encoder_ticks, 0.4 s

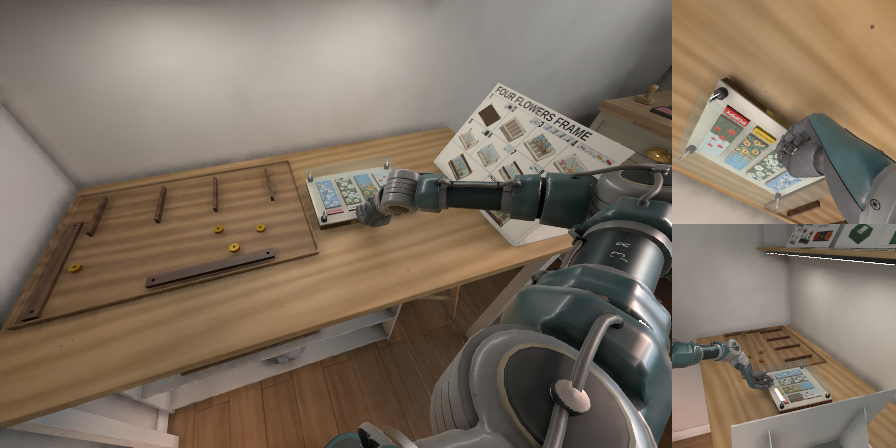R joints 87 92 -107 114 48 -49 -118, 497 -475 70, 90 -34 -28, -26 11 -96, 0, tips 15 49 121, 21 61 125, 4 62 125, -13 62 121, -27 59 109. Torso joints 637. Base. Head -38 46. Camera 114 -54 559, 55 -42 -72, -61 -79 0
3041,3091,826,3344,2593,1494,707,0,15,49,121,21,61,125,4,62,125,-13,62,121,-27,59,109,637,0,0,2048,1616,2572

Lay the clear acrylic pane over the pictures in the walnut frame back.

3040,3098,828,3355,2590,1490,713,0,19,73,107,20,44,118,5,56,123,-12,54,118,-27,59,109,637,0,0,2048,1617,2572
